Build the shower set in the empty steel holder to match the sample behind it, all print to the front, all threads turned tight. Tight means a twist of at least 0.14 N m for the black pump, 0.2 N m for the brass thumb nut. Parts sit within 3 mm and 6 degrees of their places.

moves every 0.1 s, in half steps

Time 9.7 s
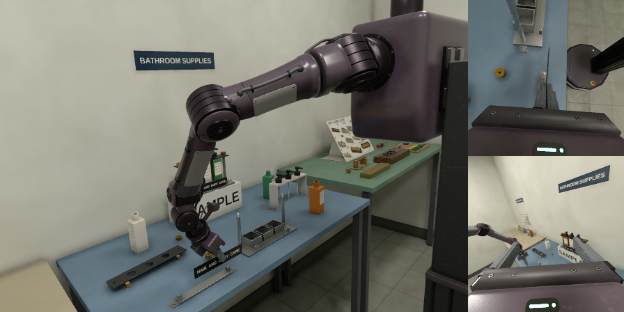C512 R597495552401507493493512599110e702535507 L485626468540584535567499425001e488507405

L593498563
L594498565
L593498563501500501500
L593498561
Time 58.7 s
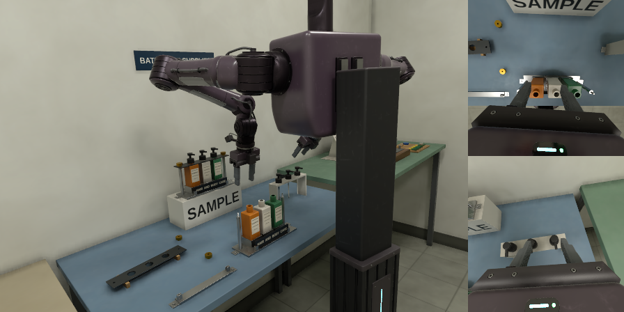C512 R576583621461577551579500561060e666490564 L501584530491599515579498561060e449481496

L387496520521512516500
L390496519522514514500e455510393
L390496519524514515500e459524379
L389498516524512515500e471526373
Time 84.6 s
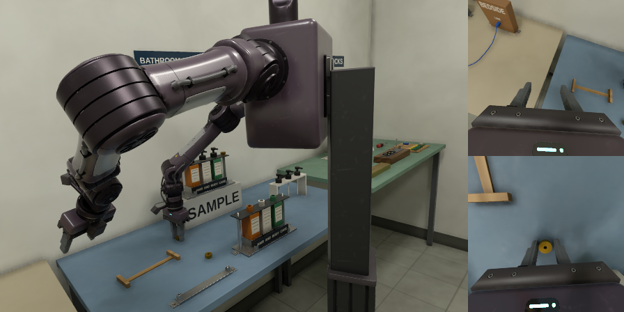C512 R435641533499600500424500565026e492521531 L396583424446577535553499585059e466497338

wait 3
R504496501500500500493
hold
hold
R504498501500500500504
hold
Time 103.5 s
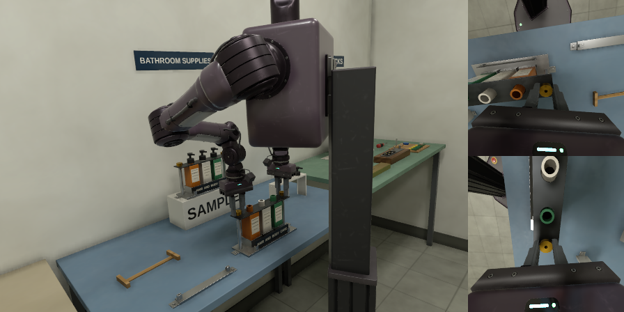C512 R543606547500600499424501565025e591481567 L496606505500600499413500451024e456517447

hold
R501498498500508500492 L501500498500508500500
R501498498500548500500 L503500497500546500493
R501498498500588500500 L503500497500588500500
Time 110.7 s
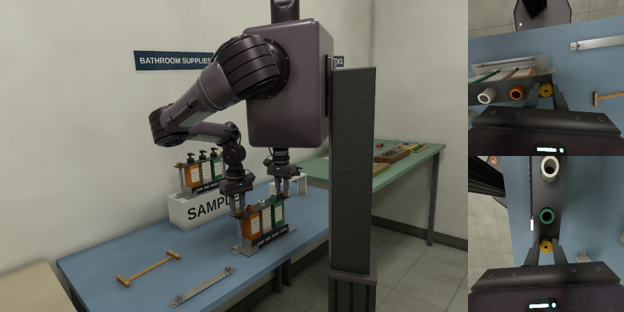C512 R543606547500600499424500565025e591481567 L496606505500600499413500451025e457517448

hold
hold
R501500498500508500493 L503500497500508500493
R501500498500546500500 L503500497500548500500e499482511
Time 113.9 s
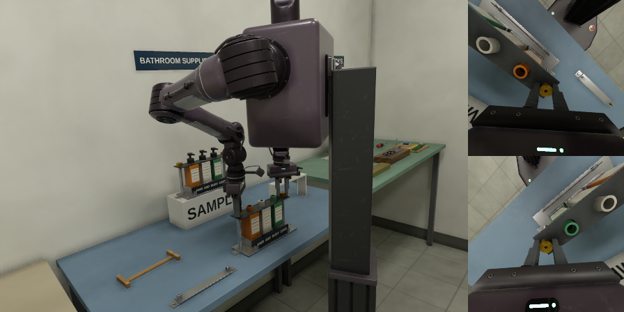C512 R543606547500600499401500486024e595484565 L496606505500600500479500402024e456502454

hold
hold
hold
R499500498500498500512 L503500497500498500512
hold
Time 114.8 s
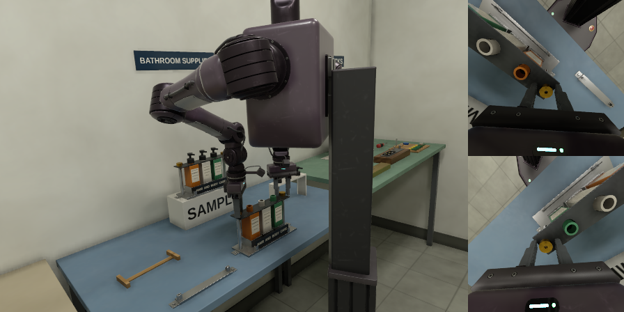C512 R543606547500600499401500486036e595484565 L497606505500600499479499402036e457502454

R501498498500476500500 L497498497500474500500
R499498498500432500500 L498498499500430500500
R499500498501400502500e500500500 L499498498500400500500
R501500498501390502500 L501498498500392500500
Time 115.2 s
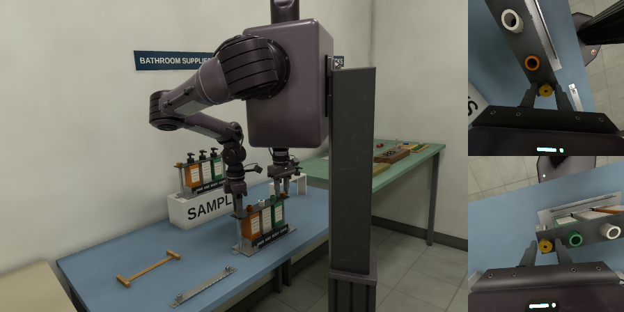C512 R543606547499600499423499436036e595484565 L496606505500600499534499406036e456507452

R503498497501390502500 L501500496500390500500
R503498495500390500500 L501500496501390502500
R499498498502390501500 L501498498501390502500
R499500498502390501500e498502501 L501498498500390500500e505516496
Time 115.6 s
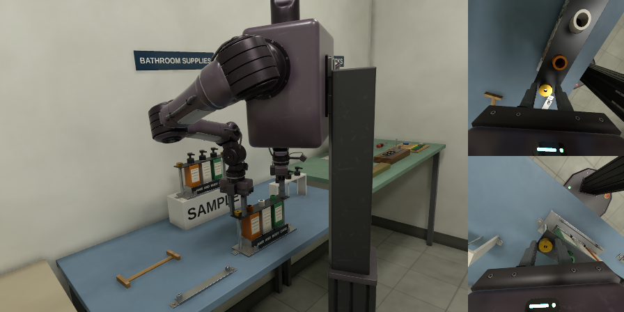C512 R543606547500600499485499401036e594483566 L496606505500600499588500452036e456514449

R501500498501390502500 L501500498500390500500e505504503
R501498498501390502500 L501500498501390502500e503502503
R501498498500390500500 L501498498501390502500e504498505
R501498498502390499500 L501498498500390500500e503500503
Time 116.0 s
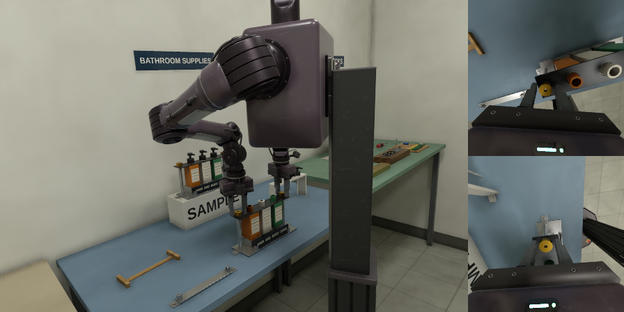C512 R543606547500600499571499430036e594483566 L497606505500600499590501543036e456515448

R499498498502390501500 L501498498500390500500e503498503
R501500496501390502500 L501500498500390500500e503500503
R501498498501390502500 L501498498500390500500e503502503
R501498498501390502500 L501498498500390500500e504500505
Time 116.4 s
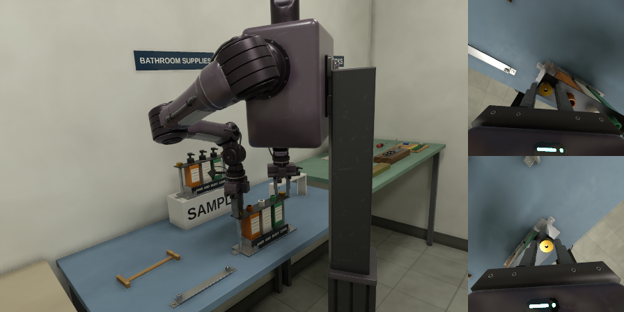C512 R543606547500600499600500505036e593482566 L497606505500600499529501596036e456515448

R501498498500390500500 L501498498501390502500e502494506
R501500498501390502500 L501500498501390502500e504498505
R501500498501390502500 L501500498500390500500e503498503
R501498498501390502500 L501498496500390500500e502502501
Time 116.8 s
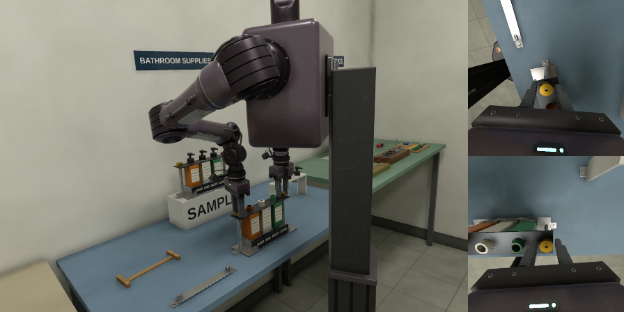C512 R543606547500600499563501578036e592482567 L497606505500600499449501586036e456514449

R499498498501390502500 L499498496500390500500e504500505
R501498498502390501500 L501498498500390500500e503500503
R501498496502390501500 L501498498500390500500e503500503
R501498498500390500500 L501500498500390500500e503500503
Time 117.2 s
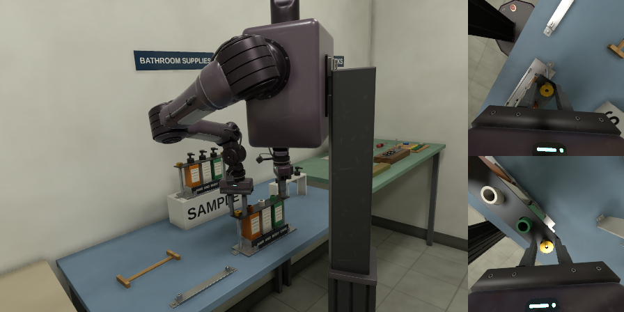C512 R543606547500600499485501599036e592482567 L497606505500600499402500519036e456515448

R501498498500390500500 L499500498501390502500e502502501
R501500498501390502500 L501498498501390502500
R501500498501414502500 L501498498500414500500
R501498498500458500500 L501500496500458500500
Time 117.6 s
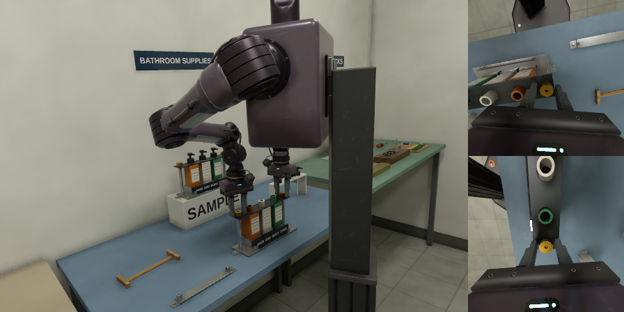C512 R543606547499600499427500569036e591481567 L497606505500600499411500455036e457518447

L501500496500490500500
hold
R501500498500502500483 L501498498500502500483
hold
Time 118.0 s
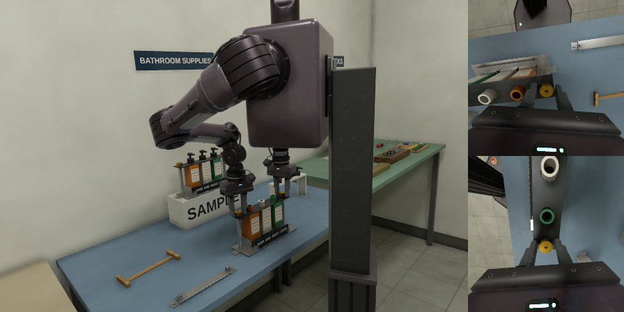C512 R543606547500600499424501565036e591481567 L497606505500600499413500451036e457518447

R501498498 L501498498500500500500
hold
hold
hold
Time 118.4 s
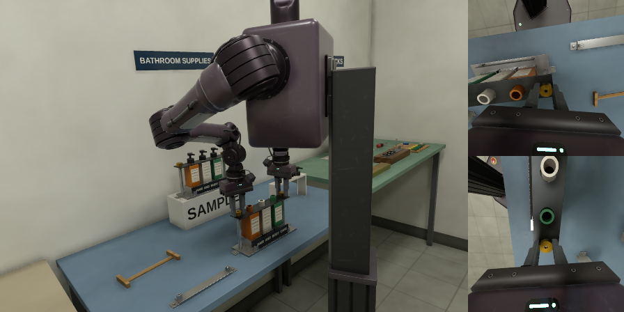C512 R543606547500600499425501566025e591481567 L496606505500600499413499451024e457518447

L503498497500500500492
R501498498500500500492
R501498498500524500500 L503498497502526499500
R501498498500568500500 L503498497502570499504
R501498498500600500504 L503498497499600498500
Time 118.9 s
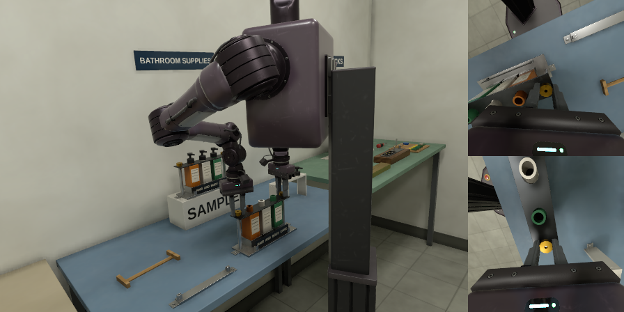C512 R543606547500600499451501587024e591481567 L496606505500600499401500483024e457516448

R501498498499610498500 L503498497499608498500e498462520
R501498498499610498500 L503498497499610498500
R501498498499610498500 L503498497499612498500
R503498495499610498500e504508499 L503498497499610498500
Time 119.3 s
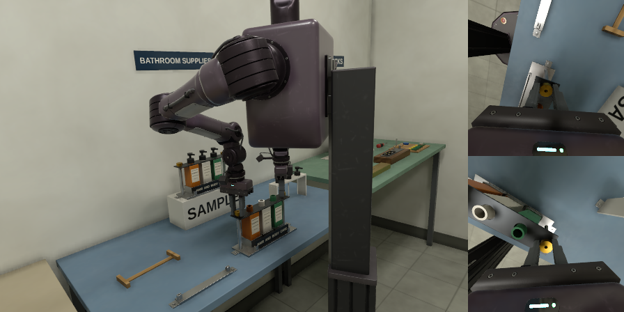C512 R543606547499600499531501595024e591481567 L496606505500600499422500562024e456509451

R503498495499610498500 L503498497499610498500e504476513
R503498495499610498500 L503498497499610498500e504492505
R503498495499610498500 L503498497499610498500e503496503
R500498494498610499500 L505498496499610498500e503500503
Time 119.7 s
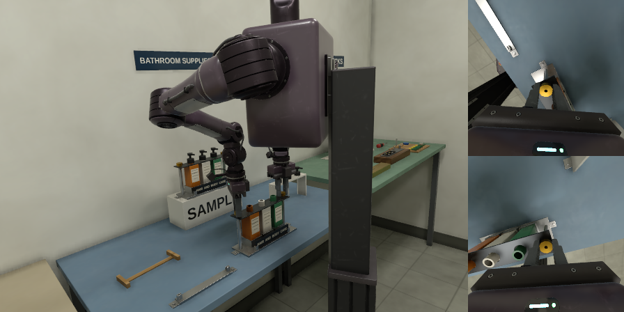C512 R543606547500600500592501540024e592482567 L496606505500600499493501600024e456505453

R500498494498610499500 L505498496499610498500e503502503
R500498494499610498500 L505498496499610498500e503500503
R500498494500610500500 L505498496499610498500e502500501
R500498494500610500500 L505498496499610498500e506502505
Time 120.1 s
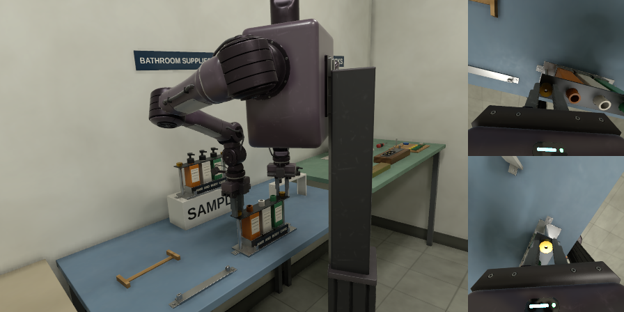C512 R543606547500600500595500469024e593482566 L496607505499600499561501579024e456505453

R498498494499610498500 L505498496499610498500e502502501
R498498494498610499500 L505498496499612498500e502504501
R498498494498610501500 L505498496499610498500e502502501
R498498494498610501500 L505498496499610498500e502500501
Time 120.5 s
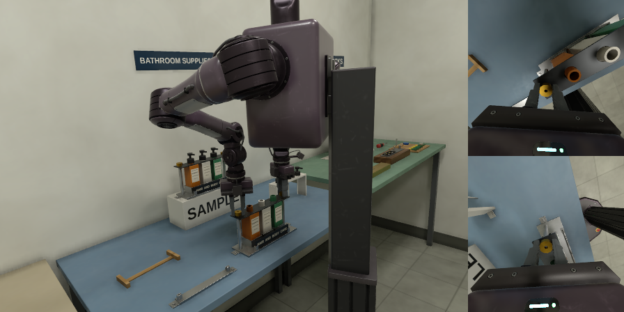C512 R543606547500600500541500409024e594483566 L496607505499600500600501508024e456505453

R498498494498610501500 L503498497499610498500e502502501
R496498495498610499500 L503498497499610498500e503500503
R497498497498610499500 L503498497499610498500e504498505
R497498497500610500500 L503498497499612498500e502502501
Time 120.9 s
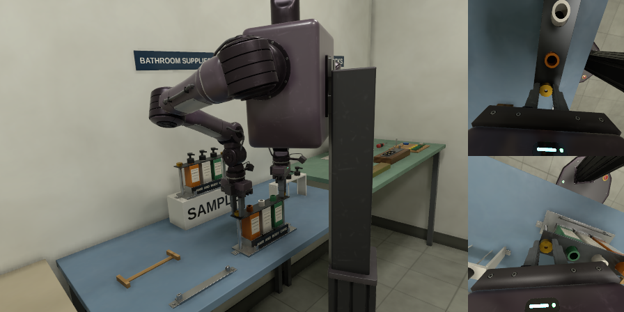C512 R543606547500600499460499409024e594484566 L496607505499600500573500431024e456505453

R497498497500610500500 L503498497498610499500e504508501
R497498497500610500500 L503498497498610499500e506500505
R497498497500610500500 L503498497499610498500
R499498498500586500500 L503498497499586498500
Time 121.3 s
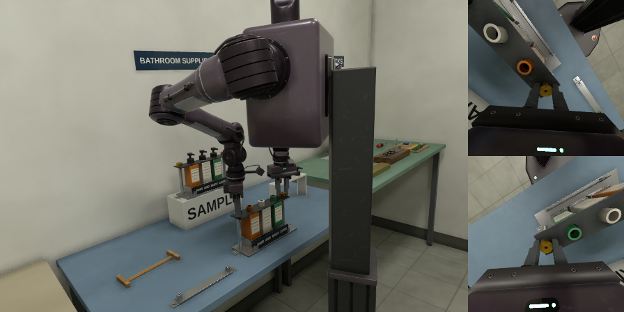C512 R543606547500600499403500476024e595484565 L496607505500600500490500401024e456503454

R499498498500540500500 L503498497499542498500
R499498498500510500500
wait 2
R499498498500500500512 L503498497500500500512
hold
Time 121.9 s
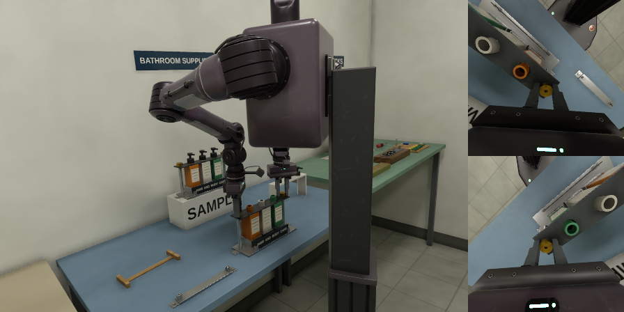C512 R543606547500600499401500486024e595484565 L496607505500600500479500402024e457501455

hold
hold
hold
hold
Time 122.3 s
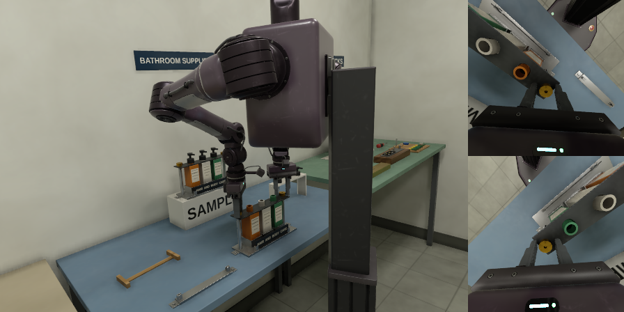C512 R543606547500600499401499486036e595484565 L497607505500600499479499402036e457501455

R501500498500474500500 L499500496500474500500
R501500498500430500500e501502498 L499500496500430500500
R501498498500400500500 L499498498500400500500
R501498498501390502500 L499498498500390500500
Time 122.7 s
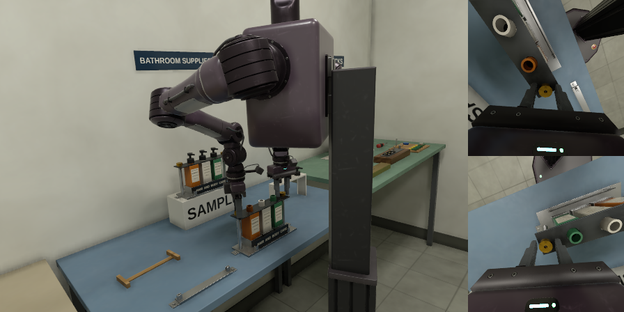C512 R543607547500600499411499454036e595484565 L497607505500600499513499401036e456506452

R501498496501390502500 L499500498501390502500
R501498498501390502500 L501500496499390502500
R501500498501390502500 L503498495500390500500
R501500498502390501500e497502503 L501498498500390500500e505520494
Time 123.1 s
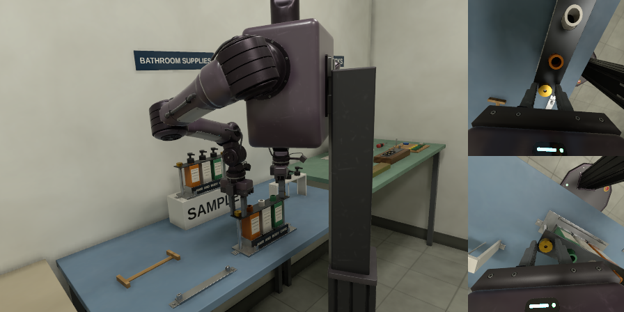C512 R543606547500600499475499403036e594483566 L497607505500600499582499443036e456514449

R499498496502390501500 L499500498501390502500e504510499
R499498498500390500500 L501498498501390502500e503500503
R501498498500390500500 L501498498500390500500e504498505
R501498498501390502500 L499498498500390500500e503500503
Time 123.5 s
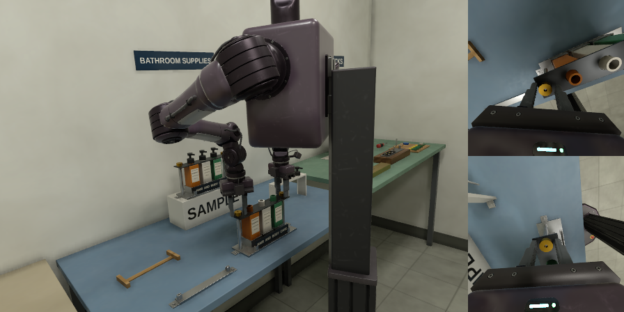C512 R543607547500600499555499416036e593483566 L497607505500600499597500523036e456515449

R501498498501390502500 L501500498501390502500e503498503
R501498498501390502500 L501498496501390502500e502502501
R501500498501390502500 L501498498500390500500e503500503
R501500498501390502500 L501500498500390500500e503500503
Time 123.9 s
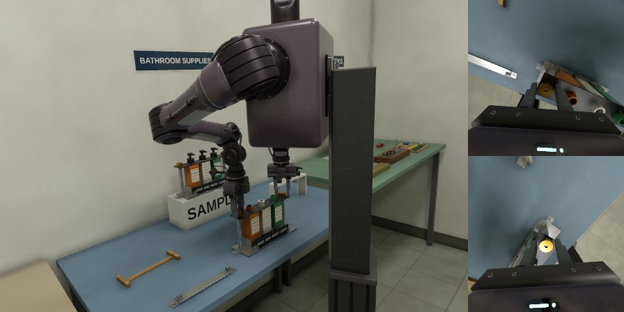C512 R543607547500600499600500495036e592482567 L497607505500600499539501592036e456515448

R501498498502390501500 L501498498501390502500e503502503
R501498498502390501500 L501498498500390500500e501498504
R501498498501390502500 L501498498500390500500e502500501
R501498498500390500500 L499498498500390500500e503500503
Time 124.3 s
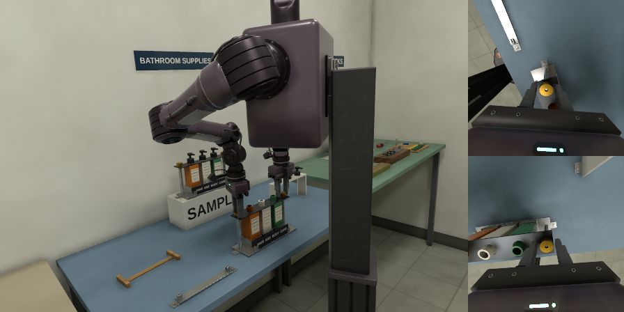C512 R543606547499600499571501571036e592482567 L497606505500600499458501591036e456515448

R501498498500390500500 L501500496500390500500e503500503
R501498498501390502500 L501500496500390500500e503502503
R501498498501390502500 L501498498500390500500e504498505
R501500496501390502500 L501498498500390500500e503502503
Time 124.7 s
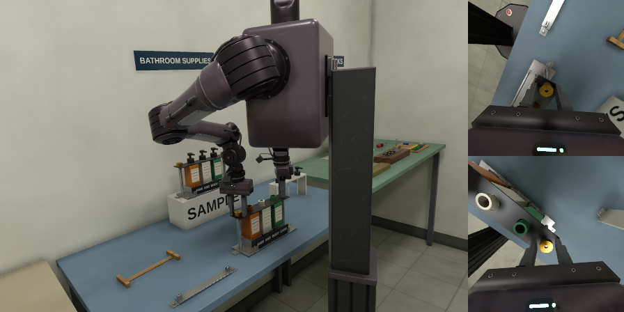C512 R543606547500600499495501600036e592482567 L496607505500600499404501530036e456515448

R501500498501390502500 L501498498501390502500e503500503
R501498498501390502500 L501500496500390500500
R501498498500414500500 L501498498500414500500e505514496
R501498496500460500500 L501500496498458501500
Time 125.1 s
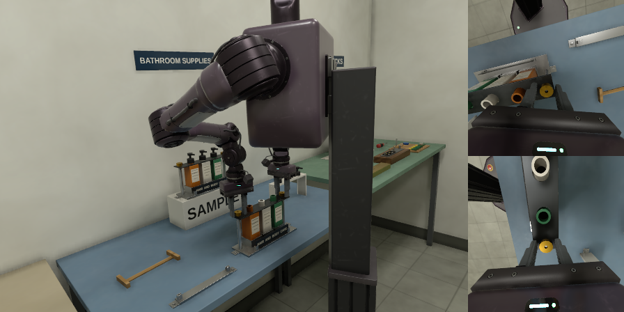C512 R543607547499600499431500573036e591481568 L497607505500600499408500460036e457517447

R499498498500490500500
L501498498
R501498498500500500483 L501498498502502499483
hold
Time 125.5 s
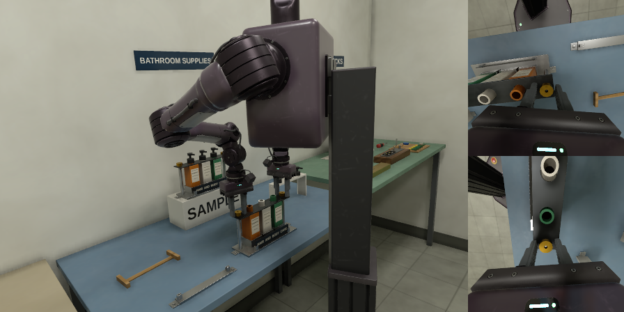C512 R543606547500600499424501565036e591481568 L497607505500600499413500451036e457517447

L501498496500500500500
hold
hold
hold
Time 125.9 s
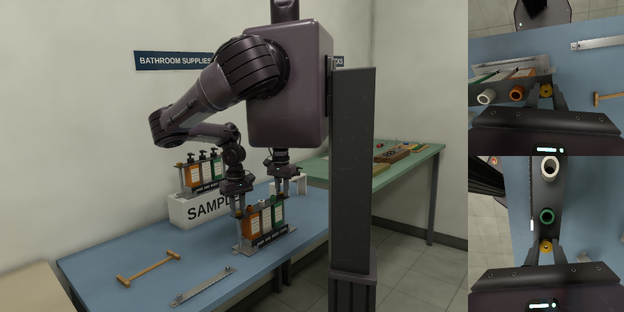C512 R543606547500600499424501565025e591481568 L496607505500600499413500451024e457517447

L502498499500500500493
R501500498502500501492
R501500498500524500500 L502498499500524500500
R501500498500568500500 L502500499500568500500
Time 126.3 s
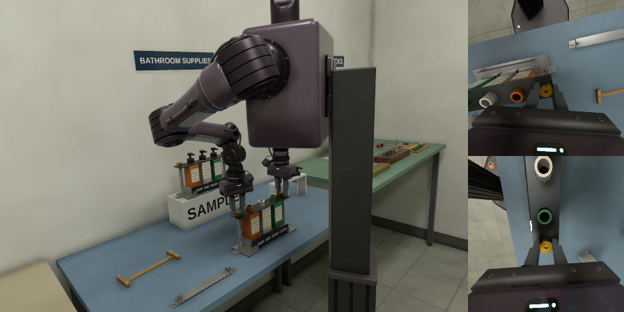C512 R543606547500600499434500575024e591481568 L496607505500600499407500464024e457517448

R501500498500598500504 L502500499500598500504
R501500498499606498500 L504500499500606500500
R501500498499606498500e504506499 L504500499500606500500e499462519
R503500497499606498500 L504500499499608498500
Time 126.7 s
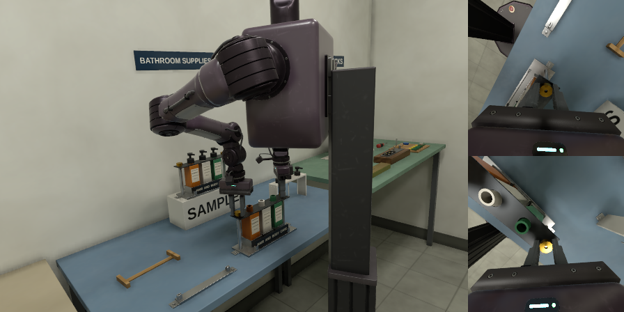C512 R543606547500600499498501600024e591481567 L496607505500600499405500531024e456510451

R503500495499606498500 L504500499499608498500
R503500495499606498500 L504500499499608498500e502482508
R503500495498606499500 L506500498501608498500e501494502
R502500493498608499500 L506500498501608498500e503498503
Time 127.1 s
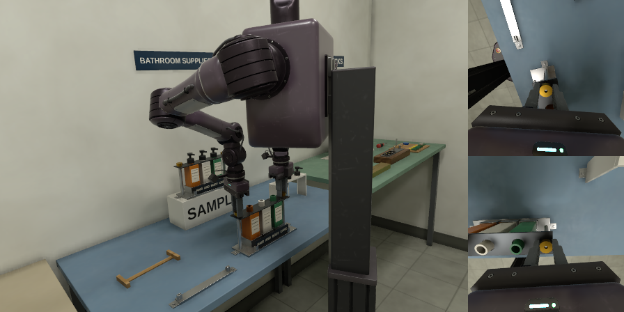C512 R543606547500600500571501571024e592482567 L496607505500600499457501590024e456505453

R502500493498608499500 L506500498499608498500e502504499
R502500493499606498500 L505498496499608498500e502502501
R500500494499606498500e504508499 L505498496499608498500e503500503
R500500494498606501500 L505498496499608498500e502504501
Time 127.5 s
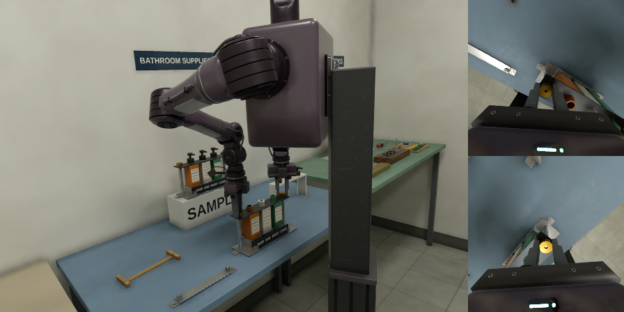C512 R543606548500600500600500497024e593482566 L496607505499600499536501593024e456505453

R500500494498606501500 L505498496499608498500e503502503
R500500494498606499500 L505498496499608498500e503500503
R498500494498606499500 L505498496499608498500e502504499
R498500494499608498500 L505498494499608498500e502502501
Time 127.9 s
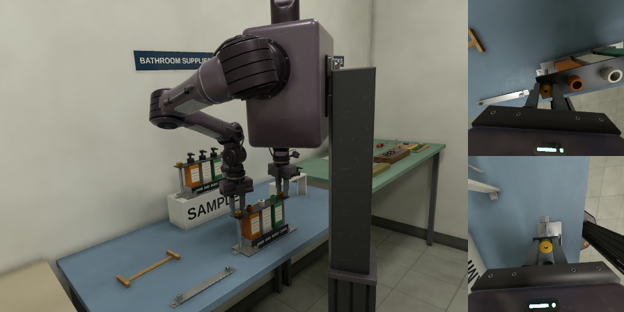C512 R543607547500600499568500426024e594483566 L496607505499600500592501538024e456506453

R498500494500610500500 L505498494499608498500e504498505
R498500494500610500500 L505498494499608498500e503502503
R501500498500586500490 L503498495499586498500
R503500497498542501490 L503500497500544500490
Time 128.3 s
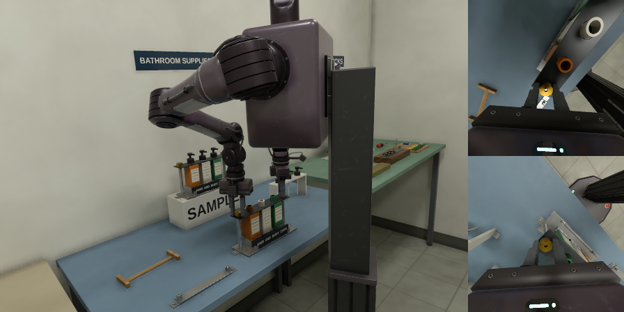C512 R543607547499600500497500400026e594484566 L496607505500600499593500464026e456505453

R503498495498512501490 L503500497500514500490
R503498495 L503498497500502500490
hold
hold
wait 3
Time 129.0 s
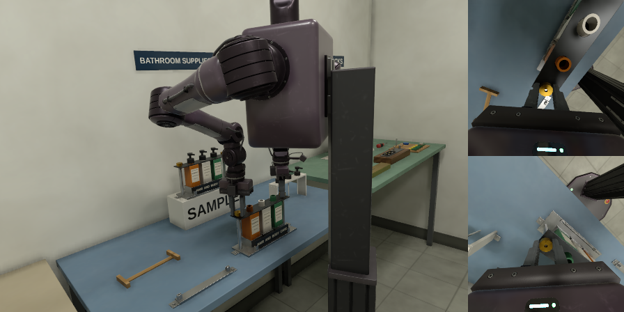C512 R543607547499600499494499400025e594484565 L496607505500600499592500462026e456504453

R503498495499526498500
R503498495499548498500
R501498496500536500500
hold
